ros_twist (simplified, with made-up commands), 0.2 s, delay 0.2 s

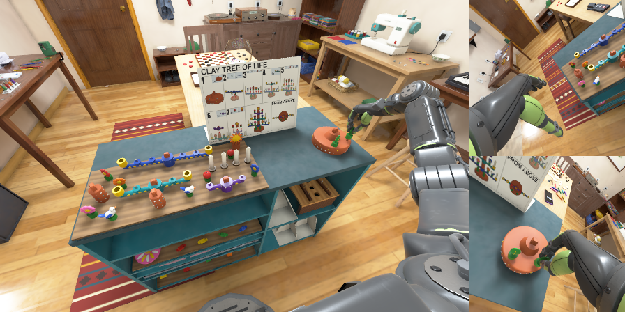R 517 -643 95, 3 4 -100, 100 -2 3, 2, tips 15 38 124, 24 53 126, 6 56 125, -10 43 56, -22 42 51. L 376 397 266, 1 0 -100, -100 0 -1, 96, tips 15 12 123, 21 -106 124, 4 -106 125, -13 -107 122, -28 -104 102. Base. Camera 98 -25 535, 67 -21 -71, -30 -95 0

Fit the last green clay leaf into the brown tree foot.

right_twist: {linear: {x: -0.003, y: -0.001, z: -0.002}, angular: {x: 0.01, y: 0.01, z: -0.21}}
right_gripper: {position: 0.000}
right_thumb: {thumb_x: 0.000, thumb_y: 0.000, thumb_z: 0.000}
right_index: {index_x: 0.000, index_y: 0.000, index_z: 0.000}
right_middle: {middle_x: 0.000, middle_y: 0.000, middle_z: 0.000}
right_ring: {ring_x: 0.000, ring_y: 0.000, ring_z: 0.000}
right_little: {little_x: 0.000, little_y: 0.000, little_z: 0.000}
left_twist: {linear: {x: 0.000, y: 0.000, z: 0.000}, angular: {x: 0.00, y: 0.00, z: 0.00}}
left_gripper: {position: 0.096}
left_thumb: {thumb_x: 0.000, thumb_y: 0.000, thumb_z: 0.000}
left_index: {index_x: 0.000, index_y: 0.000, index_z: 0.000}
left_middle: {middle_x: 0.000, middle_y: 0.000, middle_z: 0.000}
left_ring: {ring_x: 0.000, ring_y: 0.000, ring_z: 0.000}
left_little: {little_x: 0.000, little_y: 0.000, little_z: 0.000}
cmd_vel: {linear: {x: 0.000, y: 0.000}, angular: {z: 0.00}}
